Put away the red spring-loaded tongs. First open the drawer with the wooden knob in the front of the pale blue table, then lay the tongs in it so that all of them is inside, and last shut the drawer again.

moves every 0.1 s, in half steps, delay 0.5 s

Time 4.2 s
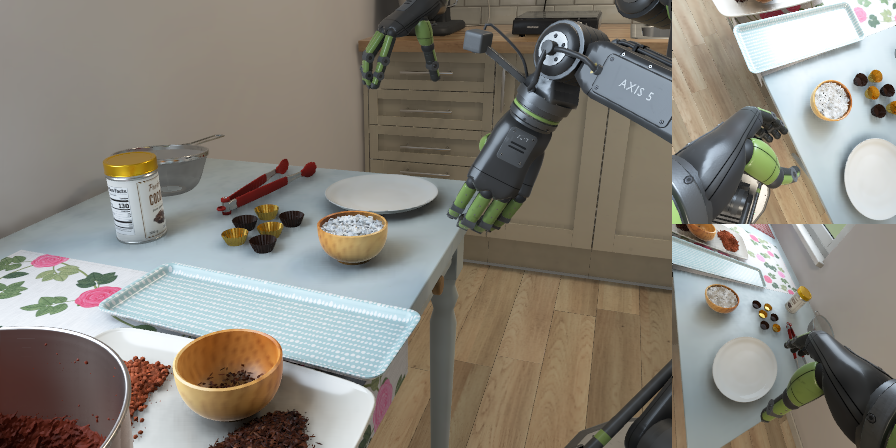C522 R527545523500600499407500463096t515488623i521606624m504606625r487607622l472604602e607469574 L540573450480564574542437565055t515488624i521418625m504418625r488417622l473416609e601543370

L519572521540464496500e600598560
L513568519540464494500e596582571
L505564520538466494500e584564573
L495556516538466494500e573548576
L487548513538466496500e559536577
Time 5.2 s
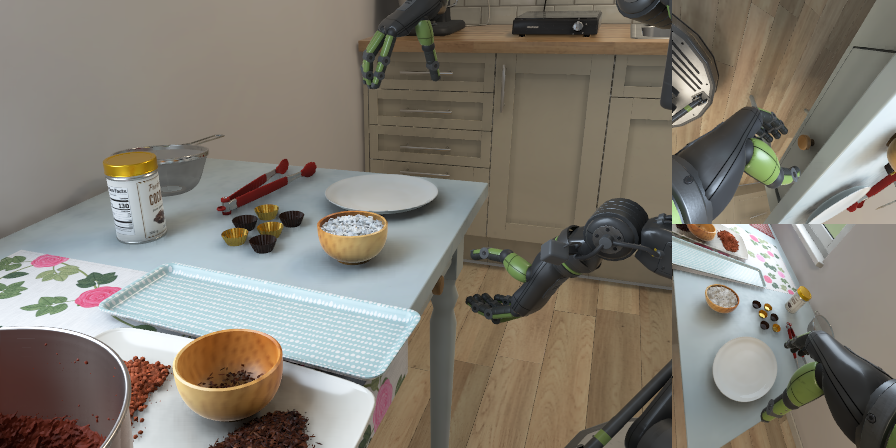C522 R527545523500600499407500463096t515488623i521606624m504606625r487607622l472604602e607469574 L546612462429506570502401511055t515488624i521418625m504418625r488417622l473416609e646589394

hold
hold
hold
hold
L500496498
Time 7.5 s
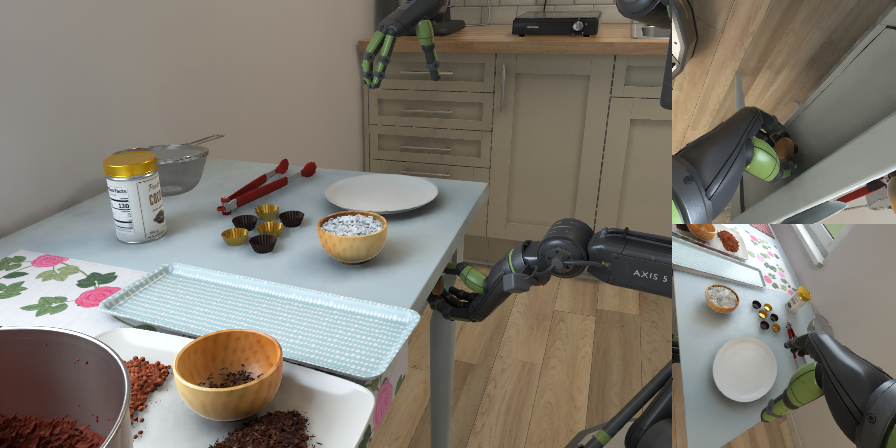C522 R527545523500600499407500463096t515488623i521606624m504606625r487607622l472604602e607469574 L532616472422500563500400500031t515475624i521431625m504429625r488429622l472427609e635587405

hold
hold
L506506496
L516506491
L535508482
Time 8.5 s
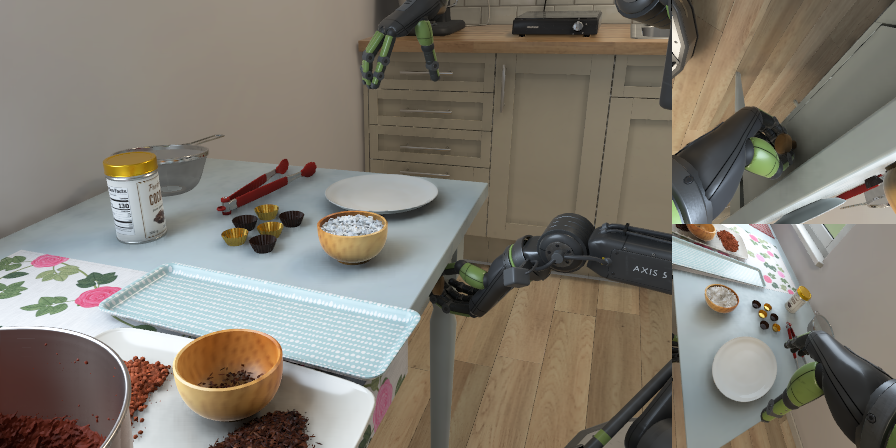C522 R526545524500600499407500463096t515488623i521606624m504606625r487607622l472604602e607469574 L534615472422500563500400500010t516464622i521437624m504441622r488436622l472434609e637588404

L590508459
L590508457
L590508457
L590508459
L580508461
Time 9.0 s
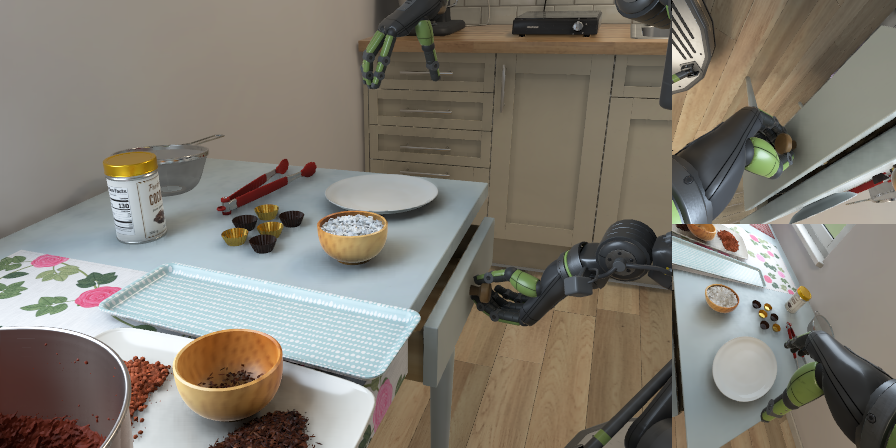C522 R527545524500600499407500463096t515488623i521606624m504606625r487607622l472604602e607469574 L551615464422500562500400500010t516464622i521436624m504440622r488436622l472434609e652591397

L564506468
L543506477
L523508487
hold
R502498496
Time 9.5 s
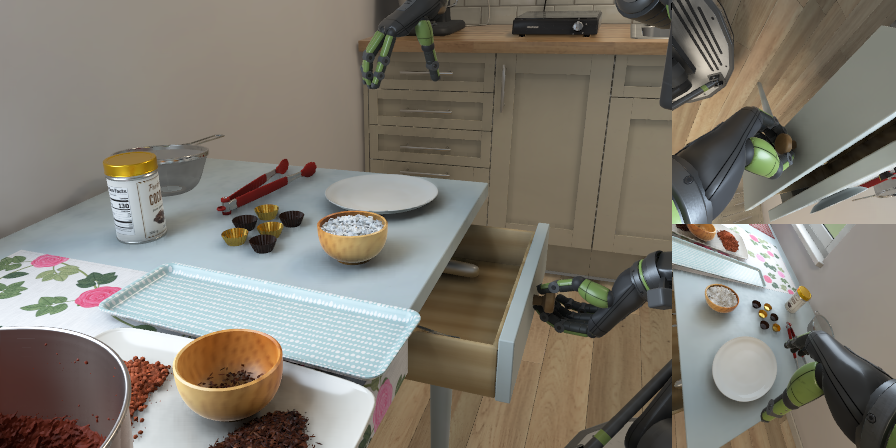C522 R527545524500600499407500463096t515488623i521606624m504606625r487607622l472604602e607469574 L574615454422500562500400500010t516464622i521436624m504440622r488436622l472434609e677589387

hold
hold
R500520498496500506500t500511501i500489501m500488500r500488500l500491504
R500546500491500511500
R496564502487504513500t500513501i500487501m500488500r500489500l500493504e489538521
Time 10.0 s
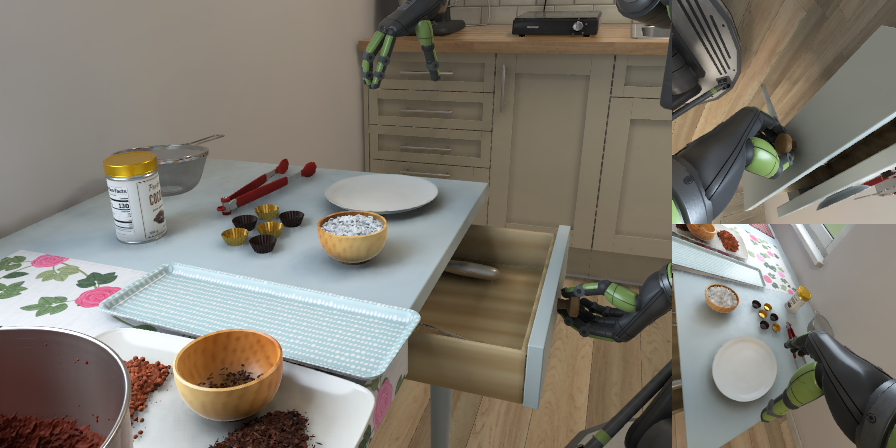C522 R527545524500600499407500463096t515488623i521606624m504606625r487607622l472604602e607469574 L578615452422500562500400500010t516464622i520437624m504440622r488436622l472434609e681587385

R490574505483506515500t500509500i500493500m500494500r500495500l500496502e490578541
R470566504487512511500t500512501i500494501r500494500l501495503
R438544506494526504500t500504500i500498500m500496500r500496500l501493502
R416522507502534500500t500502500i500497500m500495500r500495500
R410508507504536496500i500499499
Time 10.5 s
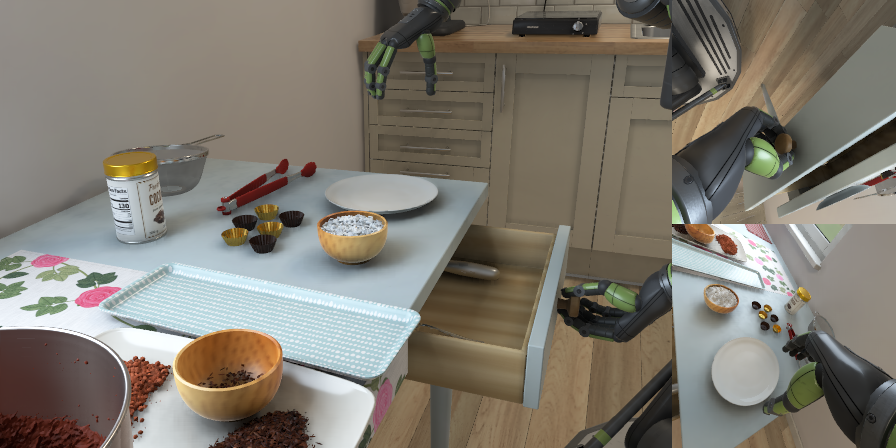C522 R526554524493600493407491464080t515499624i521594626m504595625r488595622l472596606e606473576 L578615452422500562500400500010t516464622i520437624m504440622r488436622l472434609e681587385

R410502511506538492500i500502500m500499500
R413500513506538492500t501517499i500493500m500496500
R415500513506536492500t500499500i500499500m500499500e429648446
R413500513506536492500t500510499i500493499m500496499e422606426
R410502511506536492500t499492500i500502500m500501500l499505499e419570417
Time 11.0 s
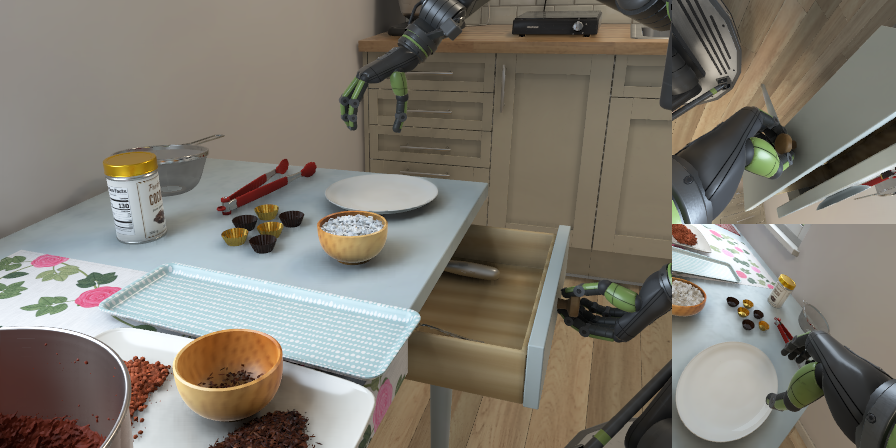C522 R509565526488599490402487488065t515507625i521587626m504588625r488588622l474585610e595502583 L578615452422500562500400500010t516464622i520437624m504440622r488436622l472434609e681587385

R409508511506536492500i500502500
R409516511506534492500
R411530513506528494500
R427534512504520496500
R450528509504514498500
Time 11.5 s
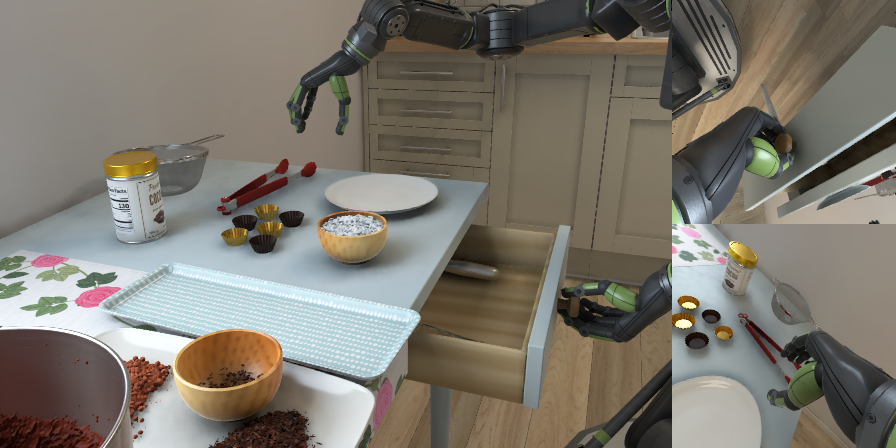C522 R487566530494600496402495519055t515514624i521583625m504585625r488587622l474585610e578533572 L578615452422500562500400500010t516464622i520437624m504440622r488436622l472434609e681587385

R472516506
R490506505502502502500
hold
hold
hold
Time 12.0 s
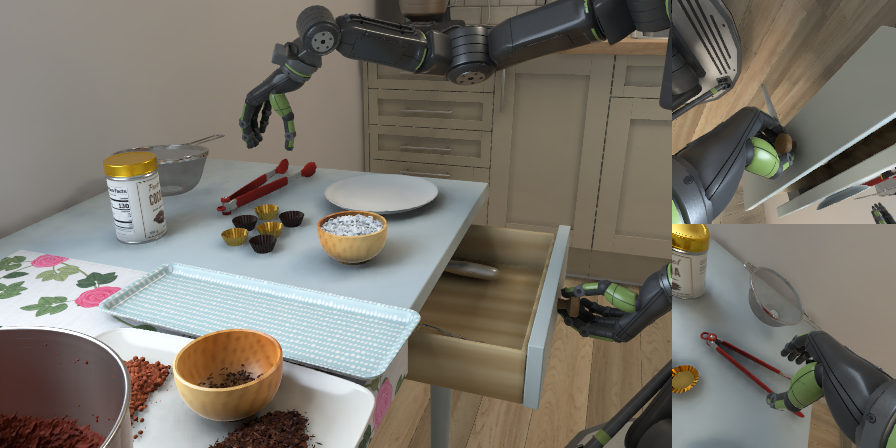C522 R463575533501600500410501544063t515508625i521586626m504586625r488587622l473589609e557539544 L578615452422500562500400500010t516464622i520437623m504440622r488436622l472434609e682587385

hold
hold
R502494498
R502492498
hold
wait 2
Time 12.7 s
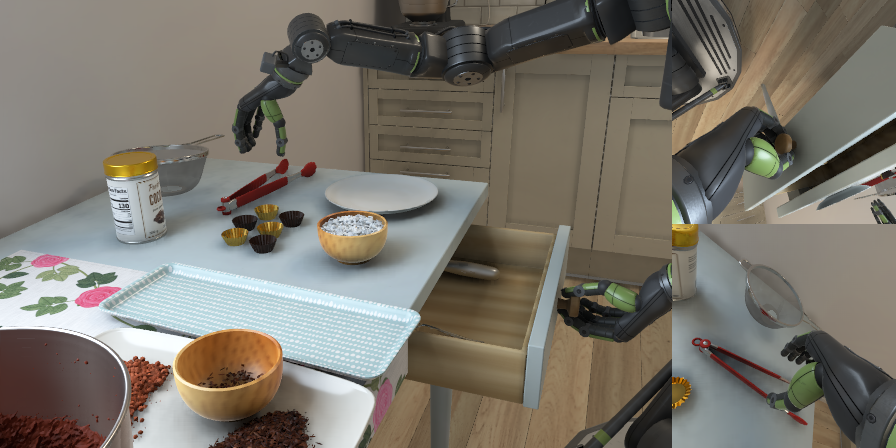C522 R461576534500600500411500545063t515508625i521586626m504586625r488587622l473589609e556539543 L578615452422500562500400500010t516464622i520437623m504440622r488436622l472434609e682587385

R504512498
R506530498500502500500
R506544496500504500500
R506548498
R504544498500502502500
R504538498t500503500i500496500m500496500r500496500l500497500
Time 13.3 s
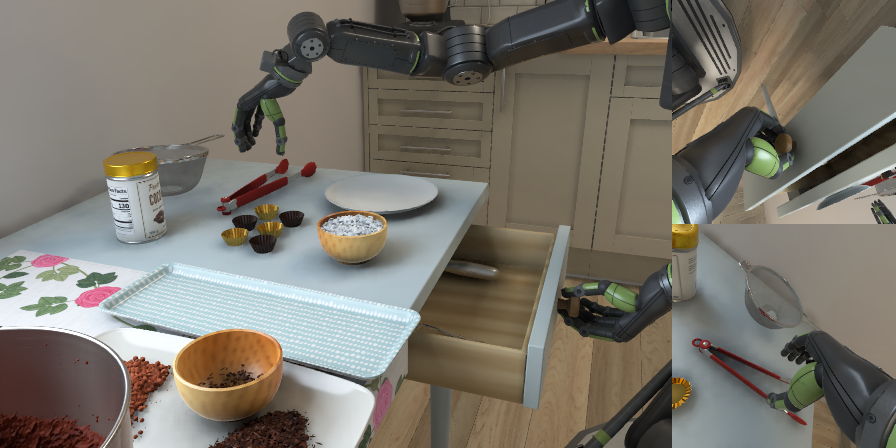C522 R461575534500600500411500545063t515508625i521586626m504586625r488587622l473589609e556539543 L578615452422500562500400500010t516464622i520437623m504440622r488436622l472434609e682587385

R502528498t501510500i500495500m500497500l500496500
R502520498t500503500i500497500m500497500r500496500l500498500
R502508498t501513499i500494500m500496500l499501499
Rt500497500i500500499m500499500l499503498
Ri500501500l499503498
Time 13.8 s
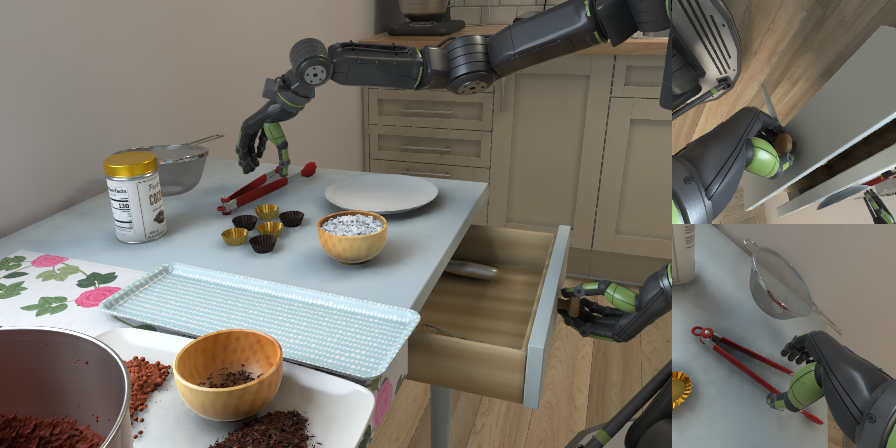C522 R462588533500600500412500547063t515508625i521586626m504586625r488587622l473589609e558545542 L578615452422500562500400500010t516464622i520437624m504440622r488436622l472434609e682587385

Rt500498500i500495500m500495500r500495500l499504498
Rt500499500i500495501l499504498
Ri500495500r500495500l499504498
Rt500499500i500495500m500495500r500499500l499504498
Ri500494500m500495500r500501500l499504498
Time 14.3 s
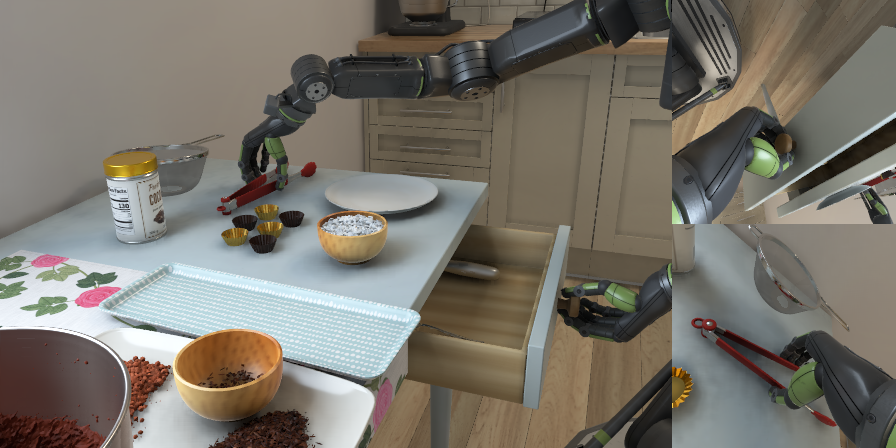C522 R462593533500600500412500547048t515518624i521580625m504581625r488583622l474582611e558546541 L578615452422500562500400500010t516464622i520437624m504440622r488436622l472434609e682587385

Ri500494500m500498500l499504498
Ri500494500m500501500l499508498
Ri500493500
Rt501517498i500491498m500495499r500498500
Rt502535492i499484495m500489497r500496499l500501500
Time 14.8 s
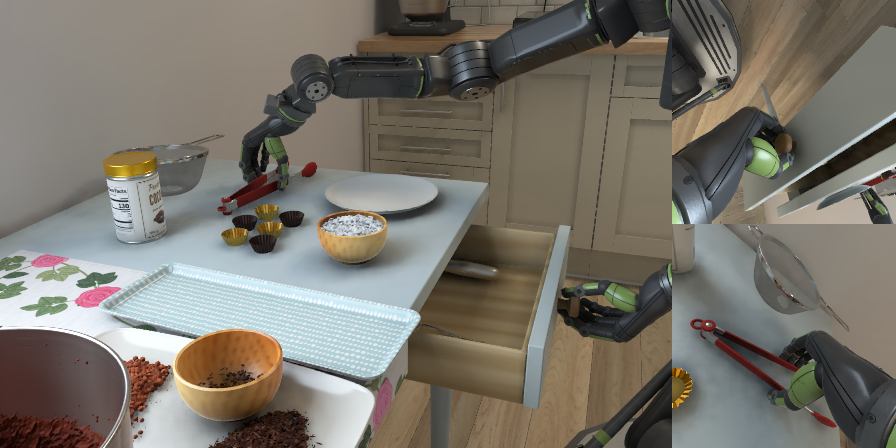C522 R462593533500600500412500547047t515513625i521574626m504576626r488578622l473582611e558546541 L578615452422500562500400500010t516464622i520437623m504440622r488436622l472434609e682587385

Rt504547483i499478491m500486495r500494499
Rt504534487i499480492m500490497r500494499
Rt503521491i499478491m500489498r500495500l500499500
Rt503513496i499478492m500491499r500496500
Rt502509498i497481494
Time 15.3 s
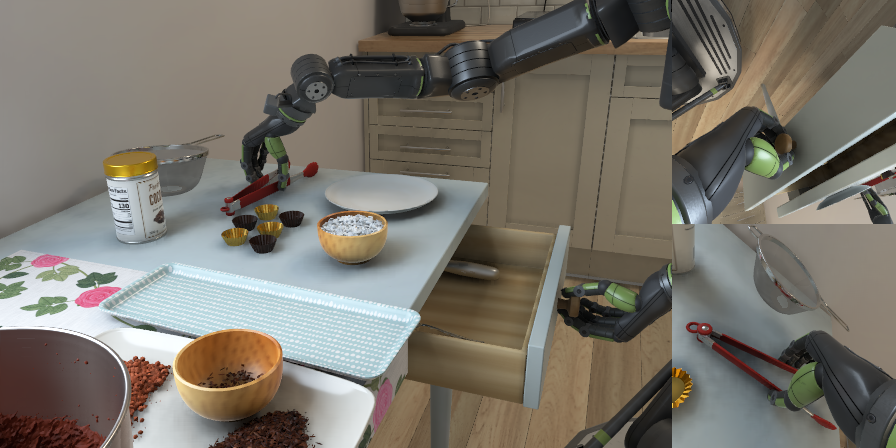C522 R462593533500600500412500547037t515518624i521567626m504573625r488579622l472590609e558546541 L578615452422500562500400500010t516464622i520437623m504440622r488436622l472434609e682587385

Rt502512496r500497500l500499500
Rt506518493i501482493m501492498r500497500
R504484500t505521492i500482493m500495499
R504464500r500497500
R502440498t504522491i497482493m500494498l500499500
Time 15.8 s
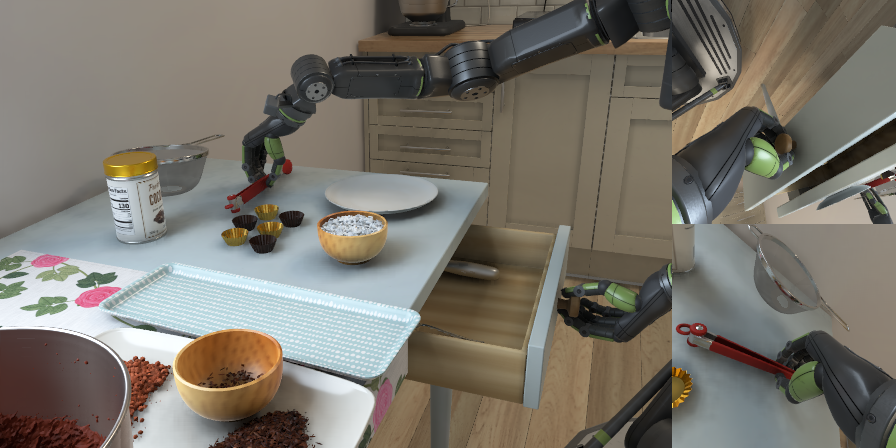C522 R462593533500600500412500547007t514537621i521557624m504561624r488571621l473587609e558546541 L578615452422500562500400500010t516464622i520437623m504440622r488436622l472434609e682587385

R504416496
R517408489t505526488i500479490m501493497r500497499e497470520
R539414478t506530486i501476488m501492497r500496499l500499500e506478530
R560440464t506534483i500474486m500491496e516494533
R577472453r500497500e526510537
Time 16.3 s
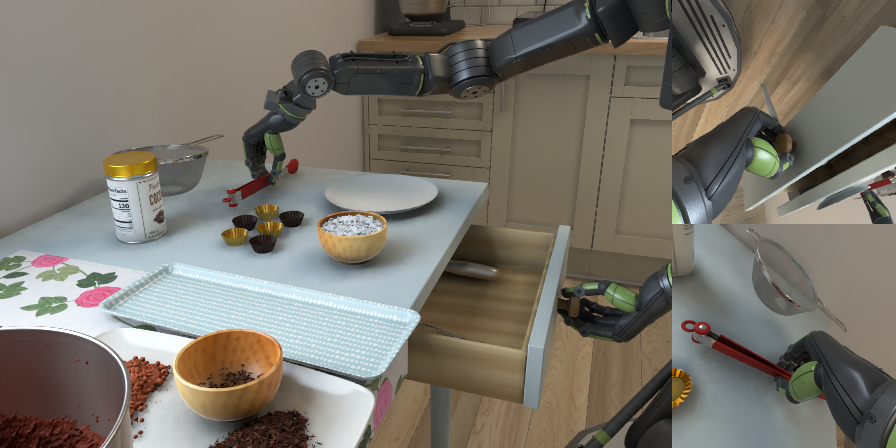C522 R462588533500600500412500547007t515535622i520555625m504557624r488567621l473586610e558544542 L578615452422500562500400500010t516464622i520437623m504441622r488436622l472434609e682587385

R587496447500502498500t506535482i498473486m500488494l500499500e530518534
R591504445r500498500
R591504445498502498500
R589504445r500498500l500499500
R589504445500502500500
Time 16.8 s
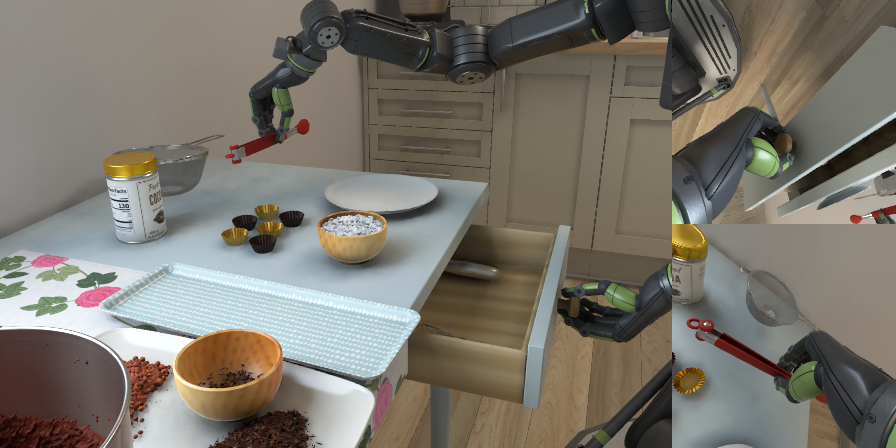C522 R469569529499600500412499547006t515535623i521555625m504557624r488562620l473585610e559540548 L578615452422500562500400500010t516464622i520437623m504441622r488436622l472434609e682587385

R591506445
R591506445r500498500
R589506445500502498500e501516490
R587506443e492496492
R583504443m501488493r500497499e476454501 Lt504468482i500518494
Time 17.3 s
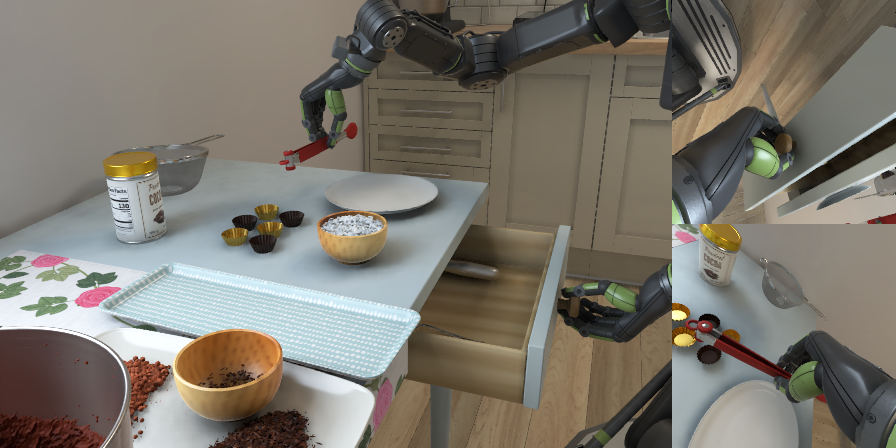C522 R496570513499600500413499549006t514535623i521554625m503556624r488560620l473583610e567545555 L578615452422500562500400500010t516464622i520437623m504441622r488436622l472434609e681587385

R581504447e466426504
R583506449498502498500e459416492 L510506491
R583512445e454420473
R581520443e453436449
R577528439500502498500e452454429
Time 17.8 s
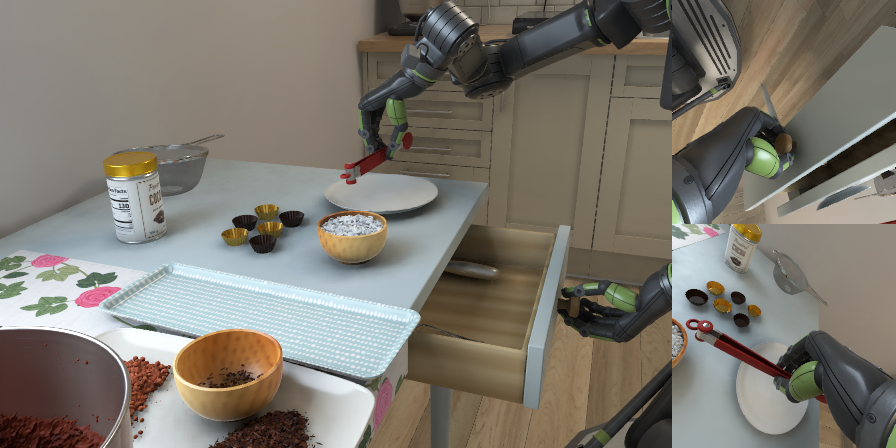C522 R517571500499600500413499550005t515535623i521554625m503556624r488558620l473583610e567548554 L578615452422500562500400500010t516464622i520437624m504441622r488436622l472434609e681587385

R571538438e455472414
R564546436e462488404
R555552439e472496399
R545550445e479494409
R534536460m503488493r500499500e488492429
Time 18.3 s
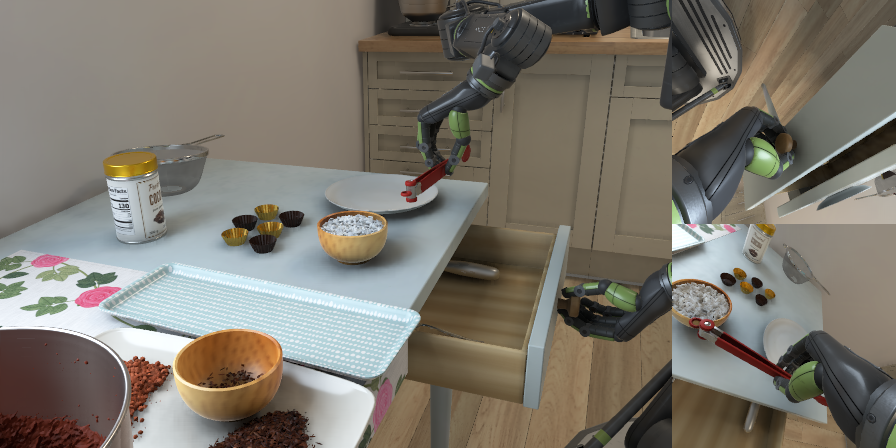C522 R540575485499600500414500550005t515534623i521554625m502555623r488557620l473583610e556528548 L579615452422500562500400500010t517464622i521436624m504441622r488436622l472434609e681587385

R522522473e493490452
R511510487e497492478
R504500496e500496494
Re500500502
hold
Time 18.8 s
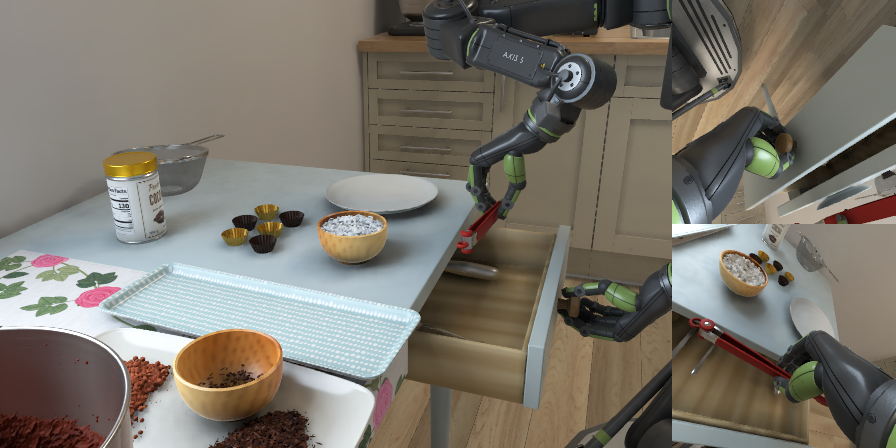C522 R557589468500600500414500551005t515534623i521554625m502555623r488557620l473583610e546524519 L579615452422500563500400500010t517464622i521436624m504441622r488436622l472434609e681588385

R502504498502498500500
R498524498504496500500
R496546496506494498500
R498560496506494498500i497475487r501498499
R500566496504496498500
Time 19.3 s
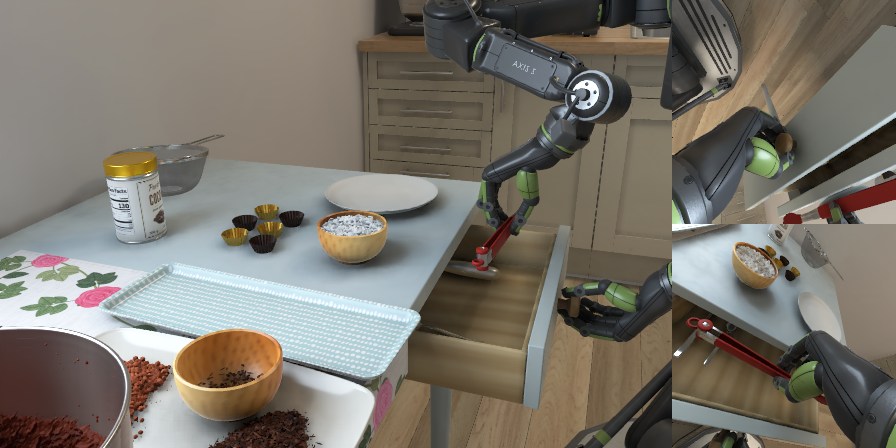C522 R559591466500600500414500551005t516534623i522554625m507555623r487557620l473583610e545523516 L579615452422500562500400500010t517464622i521436624m504441622r488436622l472434609e681587385

R500568498e507532488
R500564498e507530486
R502552498
R502540500t506535482m498487492
R500528500
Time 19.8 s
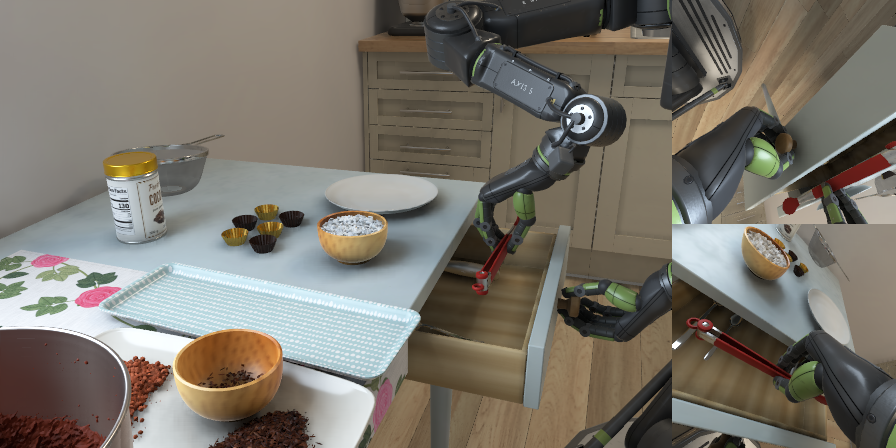C522 R558603466502600504412500548005t516534623i522554625m507555623r488557620l473583610e546530514 L579615452422500563500400500010t517464622i521436624m504441622r488436622l472434609e681587385

R502520498
R502508498
Rm503489494r500499500
hold
hold
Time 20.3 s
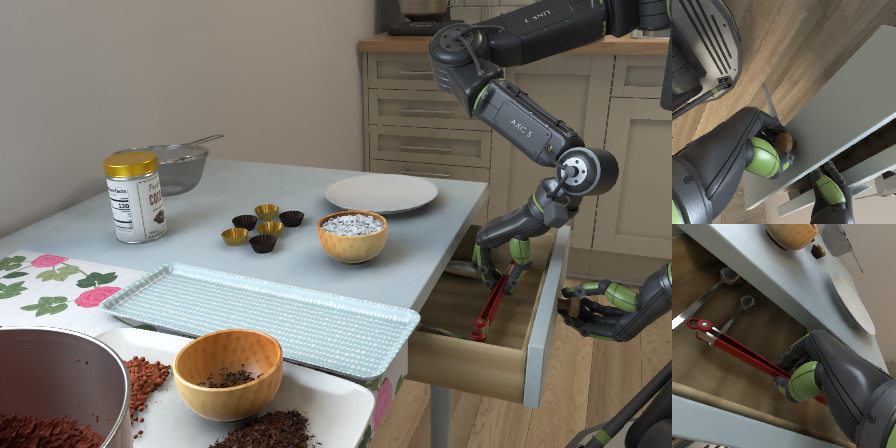C522 R558618466502600504412500547005t516534623i522554625m504555623r488557620l473583610e548538512 L579615452422500563500400500010t517464622i521436624m504441622r488436622l472434609e681588385

hold
hold
R500498498
R500500498t503535482r500499500
hold
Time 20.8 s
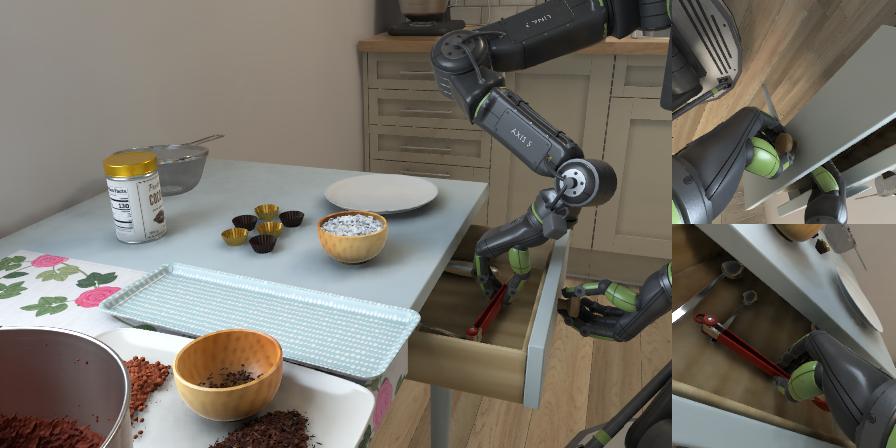C522 R558620466502600504412500547005t517534623i522554626m505554622r488555620l473583610e548538512 L579615452422500562500400500010t517464622i521436624m504441622r488436622l472434609e681588385

R502498498
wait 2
R502500498
R502502498t502532485i497477488r500498499
R502502498t501515495i498489496m499495498r500499500
Rt500499500i500501500m500501500r500501500
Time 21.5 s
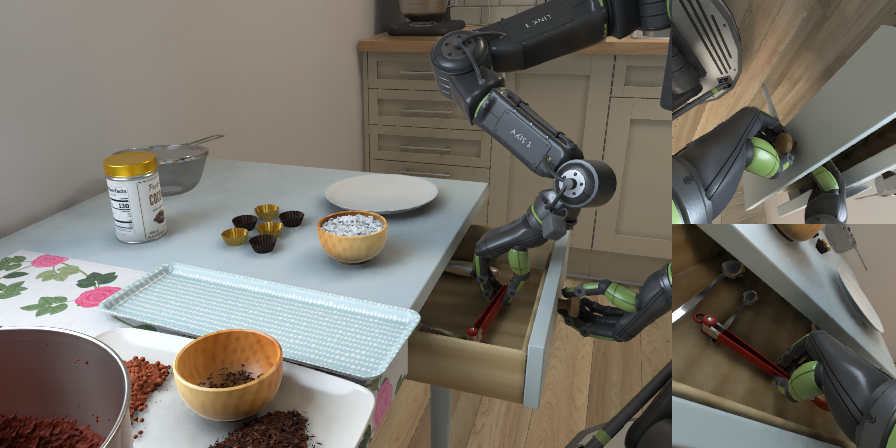C522 R558621466502600504412500547005t517534623i522554625m506554622r488555620l473583610e548539512 L579615452422500562500400500010t517464622i521436624m504441622r488436622l472434609e681588385

R502502500502498500500t500498500i500503500m500503500r500503500l500502500
Rt500496500i501505500m501505500r500505500
Rt499489500i501519500m501515501r500511501l500509498
Rt499479499i501526498m500524502r500523502l500516495
Rt498479498i499527497m499524501r500521501l500513496
Rt498484498i499511499m498516501r500516500l500504498
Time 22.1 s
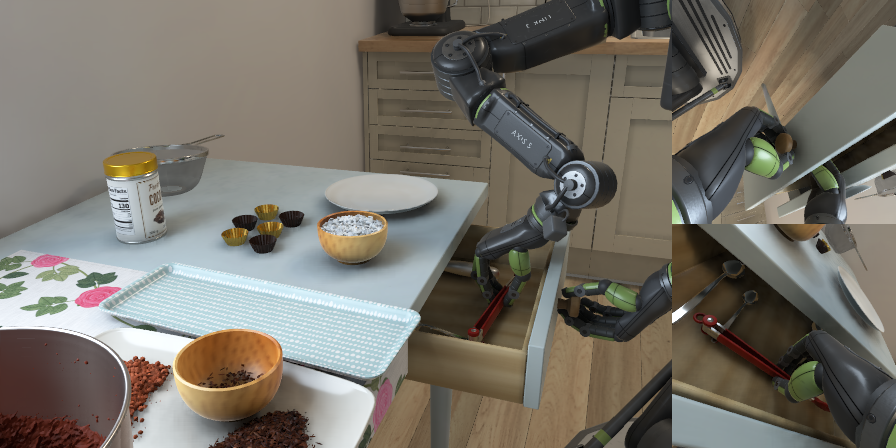C522 R558621466502600504412500547008t517532624i521555626m505555623r488555620l473583610e549539511 L579615452422500562500400500010t517464622i521436624m504441622r488436622l472434609e681588385

R500498498t499499500i499501501m498504501l500498501
Rt499506502i499496502m499498501r499502500l500496502
Rl500496502
Rt500505501r500499500l500493503
Rl500494502
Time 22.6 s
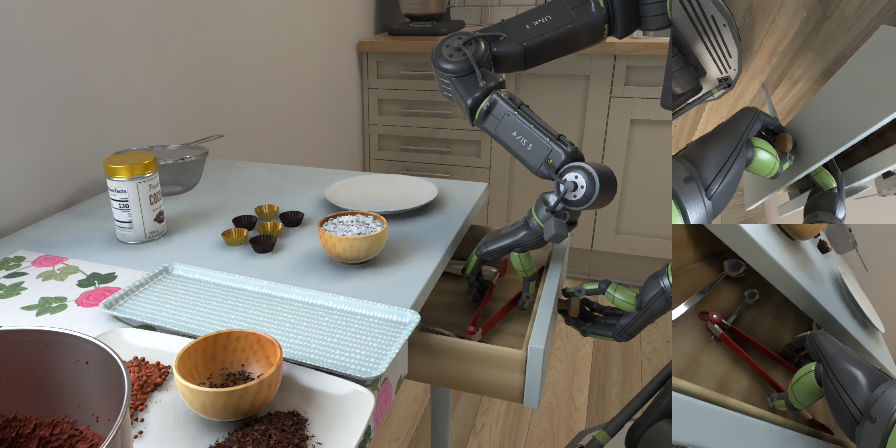C522 R558622466502600505412500547060t516508623i522584624m506581624r488579621l472599605e549539511 L579615452422500563500400500010t517464622i521436624m504441622r488436622l472434609e681588385

Rl500494501
hold
hold
R502484500l500497500 Lt503469483i499519493
R502466500
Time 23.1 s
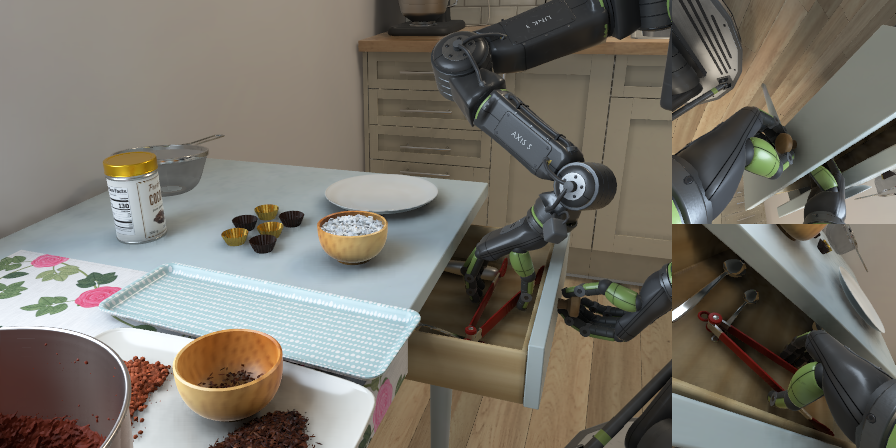C522 R558622466502600505412500547055t515511625i521582626m504581625r487582621l472591609e549539511 L579615452422500563500400500010t517464622i521436624m504441622r488436622l472434609e681588385

R502444498l500498500e490466505
R502428496e488456505
R502412498e489452511
R502400500500502500500e491448513
R500394498e488424507
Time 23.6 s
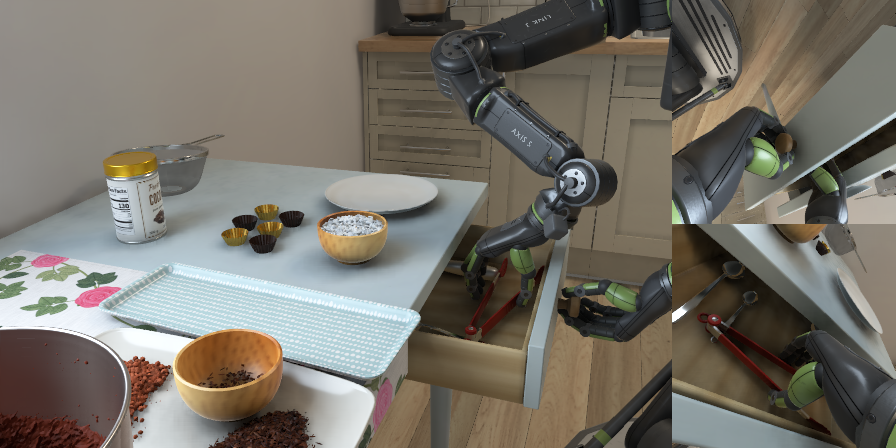C522 R558618466502600505412500547054t515512625i521582626m504581625r488582621l472584609e548537512 L579615452422500562500400500010t517464622i521436624m504441622r488436622l472434609e681588385

R500394496e489394491
R502398496e497372488
R502402498e510372491
R502418498e514400501
R504442498e514438501
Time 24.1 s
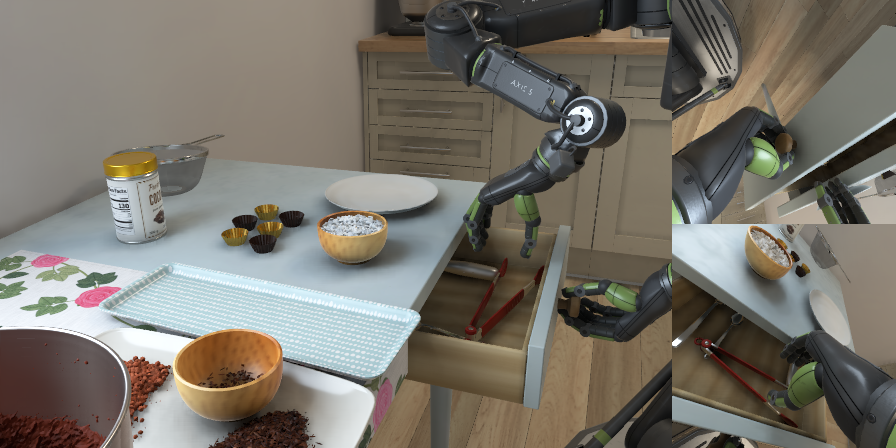C522 R558594466502600504412500547054t515512625i521582626m504581625r488582621l472584609e545522514 L579615452422500562500400500010t517464622i521436624m504441622r488436622l472434609e681587385

R502468498e510464499
R500488498
hold
hold
R502498498
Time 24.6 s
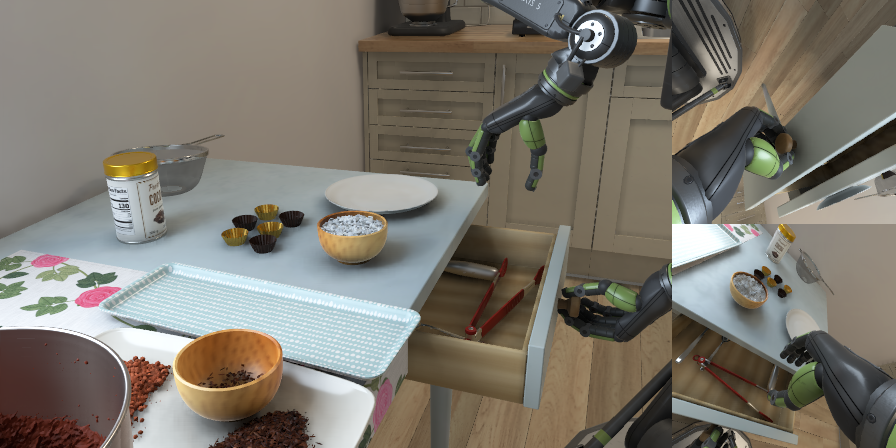C522 R558571466502600504412500547054t515512625i521582626m504581625r488582621l472584609e546496513 L579615452422500562500400500010t517464622i521436624m504441622r488436622l472434609e681587385

L498508496
L482508503
L457506513
L429506524
L418504531500500504500
L416504531
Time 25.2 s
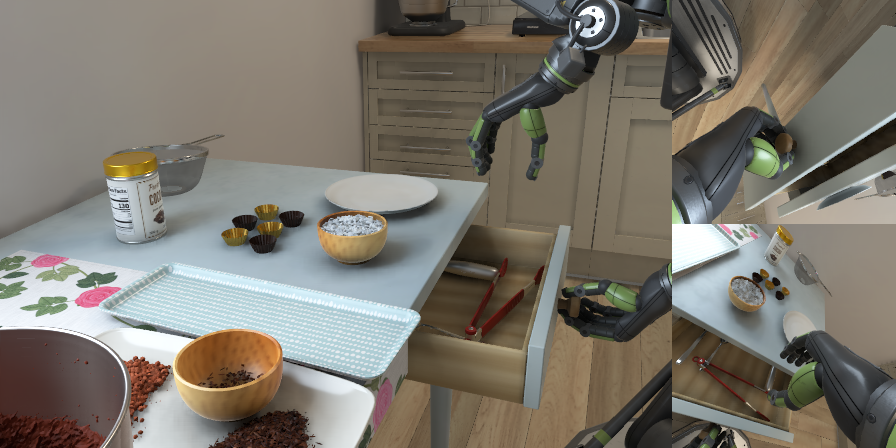C522 R558569466502600505412500547054t515512625i521582626m504581625r488582621l472584609e547492513 L578615452422500562500400500010t516464622i521437623m504441622r488436622l472434609e681587385

L418504531500502506500
L420502531502502506500
L422500531
L422500531
L424500528500500506500
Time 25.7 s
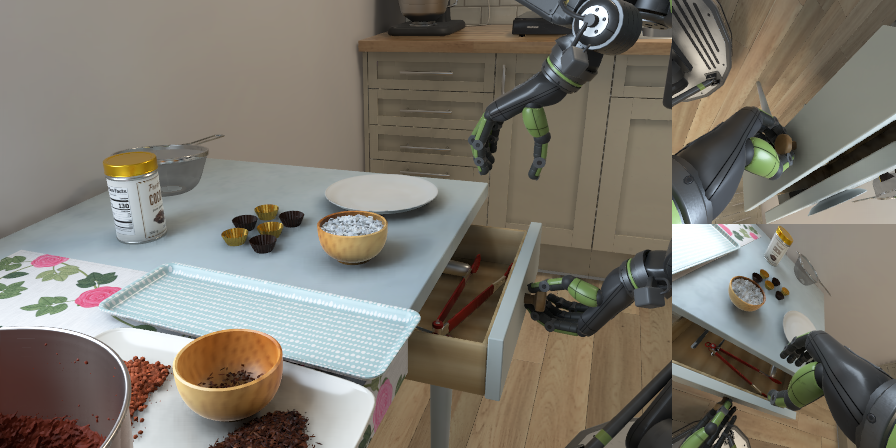C522 R558569466502600505412500547054t515512625i521582626m504581625r488582621l472584609e548492513 L565615458422500562500400500010t516465622i521438623m504441621r488436622l472434609e671591391

L429498526
L443498521
L455498517
L467496512502500502500
L474496507
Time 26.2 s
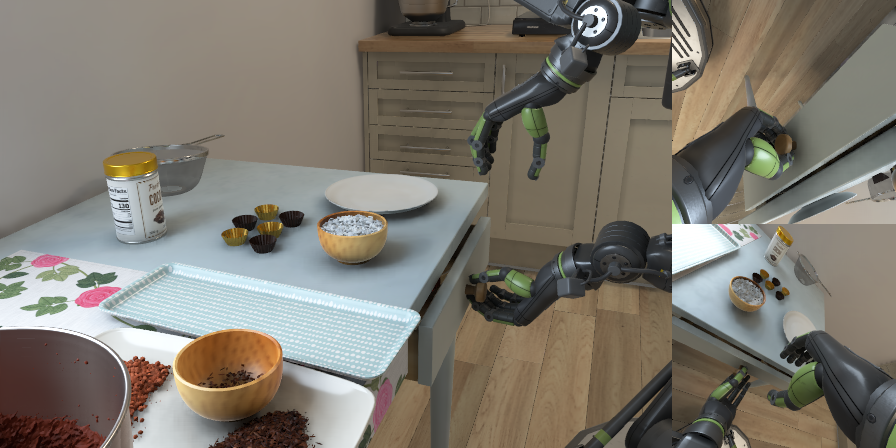C522 R558569466502600505412500547054t515512625i521582626m504581625r488582621l472584609e547492513 L544615467422499563501400499010t516465622i521438623m504441621r488436622l472434609e648591403

L478498507
L480498505
L480496505
L482496505
L484496505
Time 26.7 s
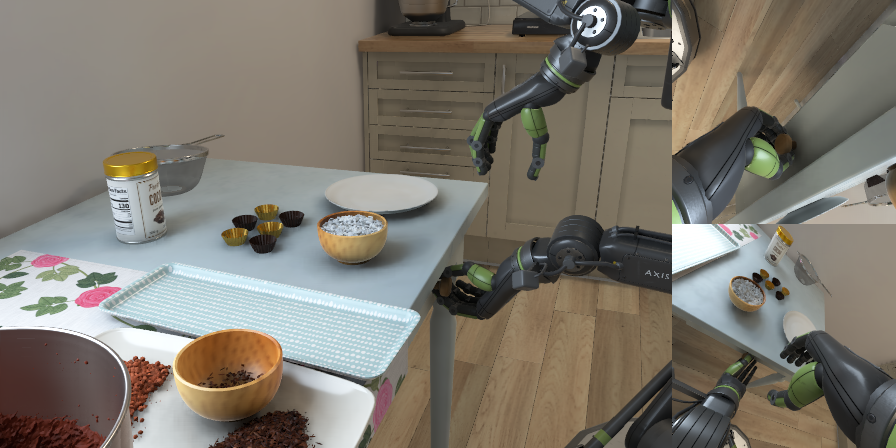C522 R558569466502600505412500547054t515512625i521582626m504581625r488582621l472584609e547492513 L534615471422500563500400500010t516464622i521437623m504441622r488436622l472434609e639589408

hold
L486496503
hold
hold
L490496501
